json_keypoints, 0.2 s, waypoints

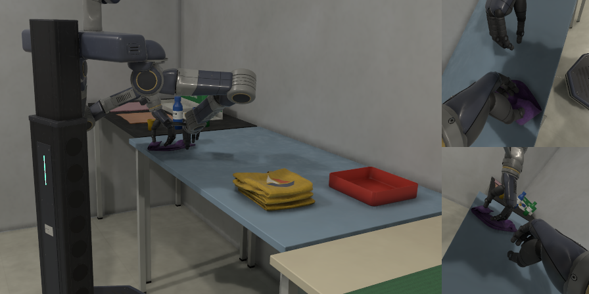R 448 -37 55, 28 32 -91, 60 67 42, 20, tips 15 30 125, 21 64 125, 4 65 125, -13 65 122, -28 67 109. L 452 123 36, -12 21 -97, -46 86 24, 38, tips 15 -21 124, 21 -73 126, 4 -73 125, -13 -74 122, -28 -75 109. Base. Camera -1016 -1417 564, 75 61 -25, 64 -77 2
{"right": {"points": [414.7, -74.9, 163.3, 436.4, -50.3, 46.2, 460.5, -23.4, 63.1], "thumb": [15.2, 29.7, 124.5], "index": [21.0, 64.5, 125.2], "middle": [4.1, 64.7, 125.5], "ring": [-12.8, 64.9, 121.9], "little": [-27.6, 66.8, 109.3]}, "left": {"points": [465.5, 98.2, 153.0, 438.3, 147.7, 43.3, 465.0, 98.3, 29.6], "thumb": [15.2, -20.5, 123.9], "index": [21.0, -73.4, 125.9], "middle": [4.0, -73.3, 125.3], "ring": [-12.6, -73.6, 121.8], "little": [-27.9, -75.4, 109.1]}, "base": [0.0, 0.0, 0.000]}

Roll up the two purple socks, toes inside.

{"right": {"points": [414.7, -74.9, 163.3, 436.2, -50.5, 46.1, 460.6, -23.3, 63.2], "thumb": [15.4, 29.7, 124.6], "index": [21.2, 64.7, 125.7], "middle": [4.1, 64.9, 125.5], "ring": [-12.7, 65.0, 121.1], "little": [-27.8, 66.4, 109.5]}, "left": {"points": [459.4, 107.0, 149.0, 436.1, 149.9, 35.6, 463.2, 99.7, 25.8], "thumb": [15.0, -20.6, 124.7], "middle": [4.0, -73.5, 125.4], "ring": [-12.6, -73.7, 121.8], "little": [-27.9, -75.6, 109.1]}, "base": [0.2, 0.1, 0.000]}
